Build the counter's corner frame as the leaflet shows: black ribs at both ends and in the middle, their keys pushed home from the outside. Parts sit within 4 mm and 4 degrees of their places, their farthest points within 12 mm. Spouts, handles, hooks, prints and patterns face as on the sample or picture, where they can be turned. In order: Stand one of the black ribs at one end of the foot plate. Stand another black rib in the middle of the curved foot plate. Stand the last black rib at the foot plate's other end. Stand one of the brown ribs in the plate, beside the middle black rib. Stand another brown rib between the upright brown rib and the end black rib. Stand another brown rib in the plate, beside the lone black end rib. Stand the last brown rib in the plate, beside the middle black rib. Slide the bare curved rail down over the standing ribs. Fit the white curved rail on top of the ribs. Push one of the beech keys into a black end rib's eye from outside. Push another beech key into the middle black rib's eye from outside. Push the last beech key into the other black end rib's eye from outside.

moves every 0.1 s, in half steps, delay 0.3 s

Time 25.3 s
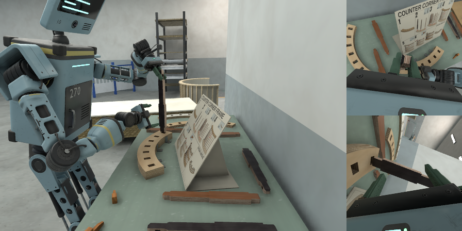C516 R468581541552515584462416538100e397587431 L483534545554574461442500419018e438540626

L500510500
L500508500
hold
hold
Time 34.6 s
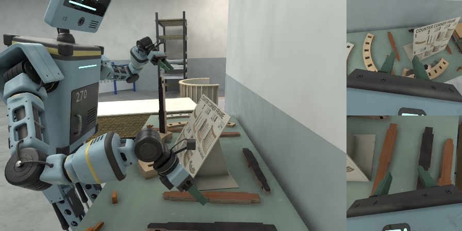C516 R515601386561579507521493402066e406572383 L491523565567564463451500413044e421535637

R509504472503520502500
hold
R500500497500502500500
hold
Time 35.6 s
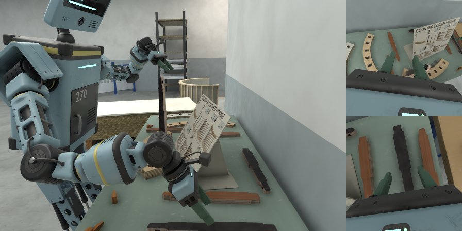C516 R519602375557582497495500400066e412571385 L491523565567564463451500413044e421535637

R526538499
R526536499
R521532498500500500500
R518526499
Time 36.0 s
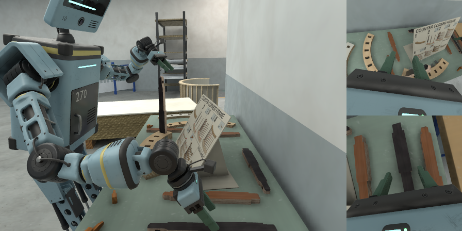C516 R523609375557582497495500400066e417571389 L491523565567565463451500413044e421535637

R514516498
R507512500
R503506500
hold
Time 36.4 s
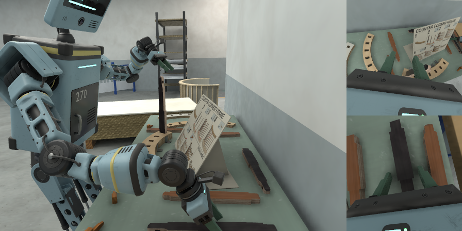C516 R528615375557582497495500400066e421570392 L491523565567564463451500413044e421535637

hold
R500502500500500500460
R500502500500500500460
R500502500500500500460
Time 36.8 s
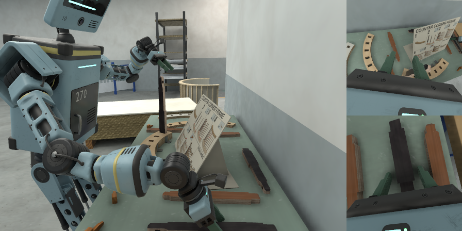C516 R529616375557582497495500400066e422570393 L491523565567564463451500413044e421535637

R501502498500500500460
R501502498500500500490
R500502500500500500490
R500500500500500500490
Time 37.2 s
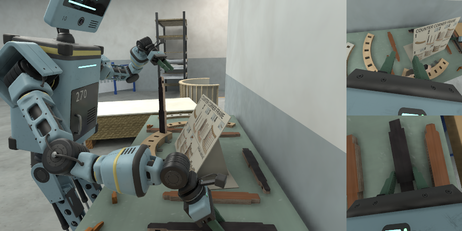C516 R529616375557582497495500400040e422570393 L491523565567564463451500413044e421535637

R500494500
R498484499
R496468499
R492454497
R490448483
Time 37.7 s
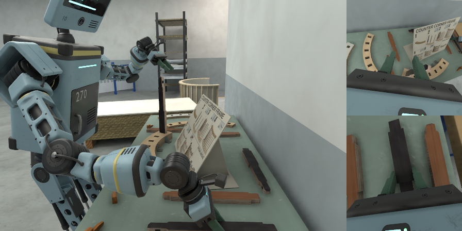C516 R528616375557582497495500400039e421570392 L491523565567565463451500413044e421535637

R491444466e499484482
R492448447
R493454432
R494458431
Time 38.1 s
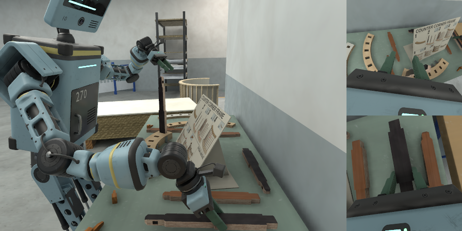C516 R527606372557582497495500400039e420567388 L491523565567564462451500413044e421535637

R494462438
R495472454
R497482470
R500494487
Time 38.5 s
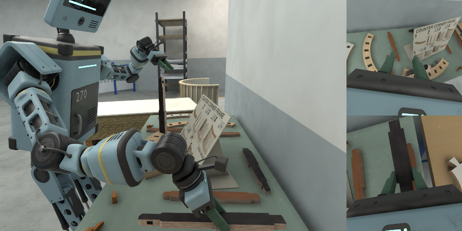C516 R526597360557582497495500400039e421562384 L491523565567564463451500413044e421535637

hold
hold
hold
B496500504
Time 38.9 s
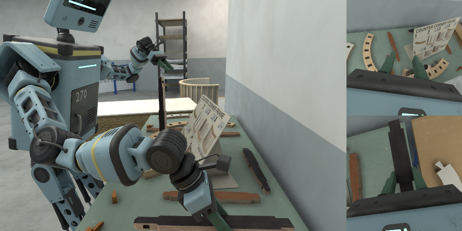C516 R525593352557582497495500400039e422557382 L491523565567564463451500413044e421535637

B485498516
B470495532
B456492545
B448490553
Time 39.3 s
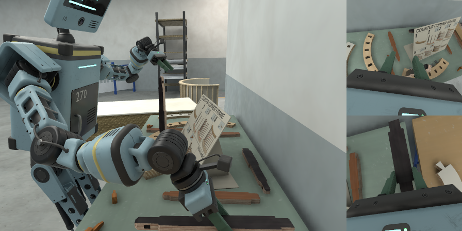C516 R526594355557582498497500400039e422557383 L489524567567565464453500412044e416535637

B447490555
B452491551
B461493542
B475495527
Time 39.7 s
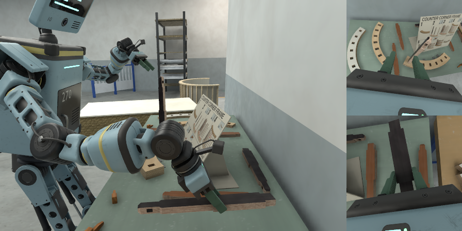C516 R524592377557582507512500401039e418557389 L454523581572564474467500406044e373535639

B490498511
hold
hold
hold
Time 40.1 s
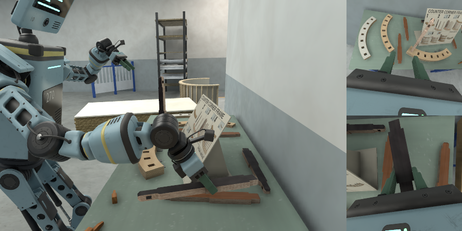C516 R522592390557582512521500402039e416557392 L433522586575564481475500403044e348535637

hold
hold
hold
hold
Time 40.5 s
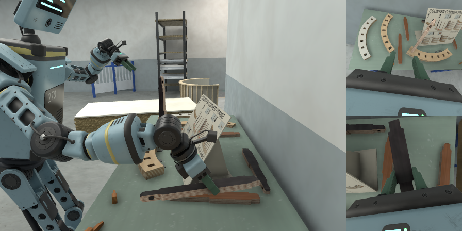C516 R523593390556582512521500402039e416557392 L436523586574564481475500403044e350535637

hold
hold
R490490497501494498500 L501496488502502501500
R479482494502488494500 L508492473502506504512
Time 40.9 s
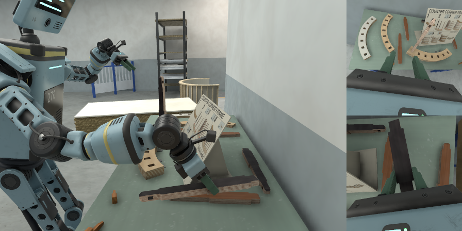C516 R523593390556582512521500402039e416557392 L436523586574565481475500403044e350535637

R463470490506478489500 L516486452501512506500
R447456488509470484500 L520482430503516510500
R435442484511462478500 L524476415504520511500
R426436485509458474500 L526474405504524511500
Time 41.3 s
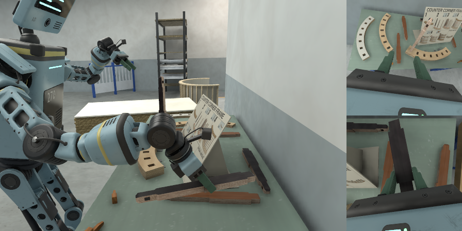C516 R518589389558579519530500405039e411559386 L438522580571567478470500404056e358536635

R425436494506458472500e431512456 L529474402504524511500
R430442507502458471500 L528472403503524510500
R438456529492458471500 L528472403502524511500
R448468549482460471500 L526474405502524511500
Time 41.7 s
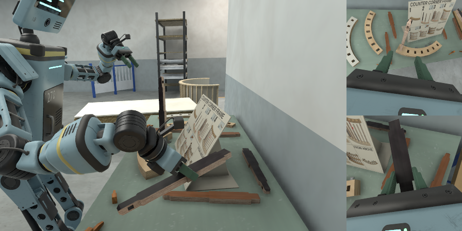C516 R503576386563566541557498418039e395562374 L443516560561573469455500411056e382531623

R455476566474462471500 L528472403501526508500e558450439
R461482576470462470500 L526472405501526508500e547448440
R462484581468462469500 L524474415500522507500
R463484580470464470500 L521478426498518506500
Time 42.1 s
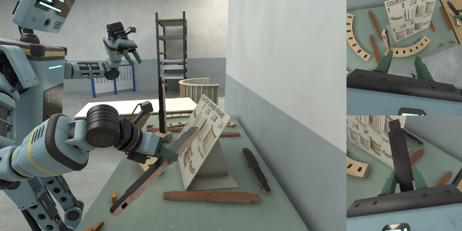C516 R491569396562559553576474440039e385565371 L450510539547578460439496421056e398522608

R460488580469464472500e484512501 L515486446499514504500
R460484580468464469500 L510490467499510502500
R462484581470464467500 L505494486
R462484581471464468500
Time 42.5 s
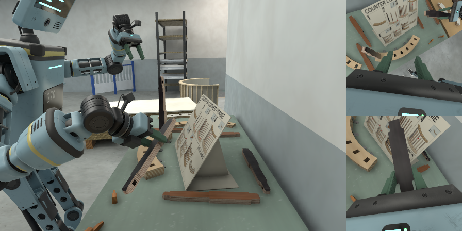C516 R482566413560558556579445472039e381567370 L454505522537581453428493431056e406515595

R460484580471464468500
R461484578470466467500e505500504
R463484580470466467500
R463484580471464468500
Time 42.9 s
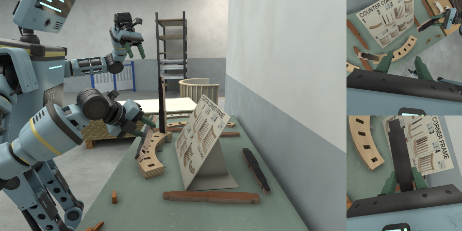C516 R474563429559556558567426503039e379567370 L455505521536580452427492432056e407515594

R460486580472464467500
R461484578471466466500
R463484580471466466500e534500515
R464486581471466466500e541506526
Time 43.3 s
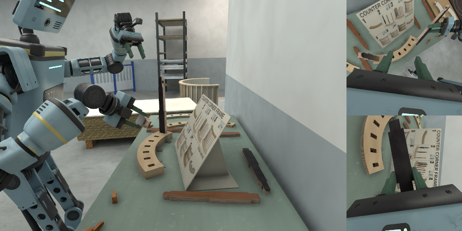C516 R466559447557555561542417536039e382567370 L455505521536580452427492432056e407515594

R468488586471466466500
R476490589470468467500
R483494592468470469500
R490498597466470469500
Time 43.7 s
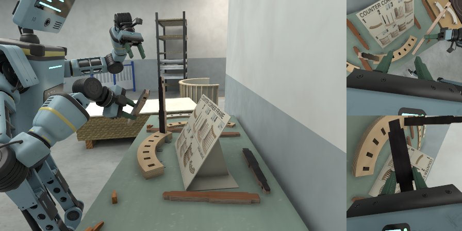C516 R457556467555554564502423564039e392567376 L455505521536580452427492432056e407515594

R494498601464470471500e578502589
R496498599464470471500e573496592
R496500599464470471500e569486592
R497502598466470472500e561478588
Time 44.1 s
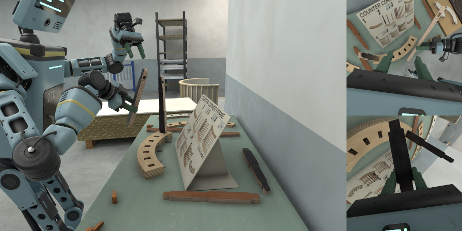C516 R454555488554557562469445578039e409567392 L455505521536580452427492432056e407515594

R497498590469472474500e553474582
R497498578473474480500e542472571
R498500556481480486500
R498498533487488490500
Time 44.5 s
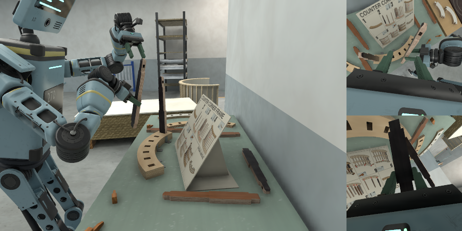C516 R453555509554561558442476578039e422563412 L455505521536580452427492432056e407515594

R498500516
hold
hold
hold
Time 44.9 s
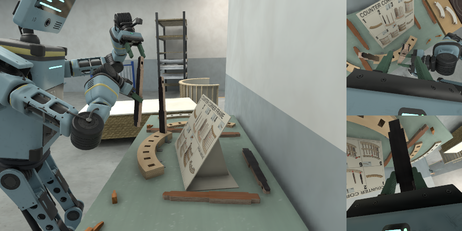C516 R453556518552563557433490573039e426560420 L455505521536580452427492432056e407515594

L502508497
L506516492
L511526486
L516534482
L516536479
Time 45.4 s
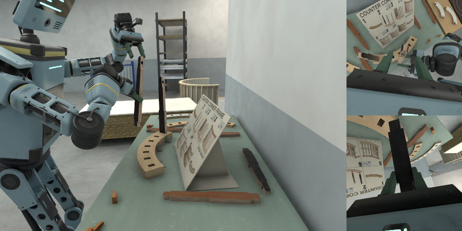C516 R453556518552563557433490574039e427559420 L455506520536580452427492432056e407516594

L514532481
R500500500501500498500 L511524486
L506514492
L502506497
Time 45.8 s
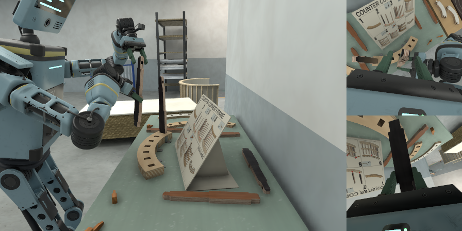C516 R453556518552563557433489574039e427559420 L459513516536580452427492432056e408520592

hold
hold
L500500500499500502460
L500500500499500502460
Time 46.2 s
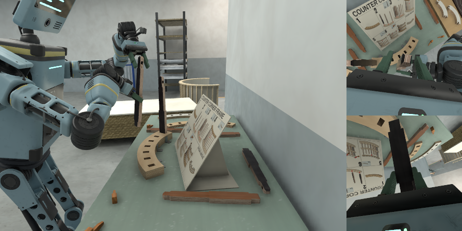C516 R453556518553563557433490574039e426560420 L460516515536580452427492432056e408521591

L500500500500500500460
L498500499500500500466
hold
hold
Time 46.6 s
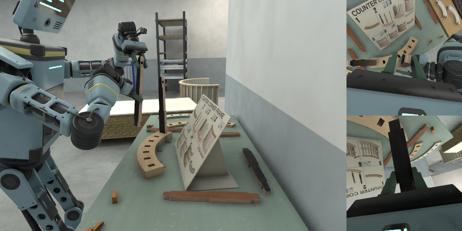C516 R453556518553563557433490574039e426560420 L460516515535580452427492432027e408521591

L500500500
hold
hold
R500500500500500500523
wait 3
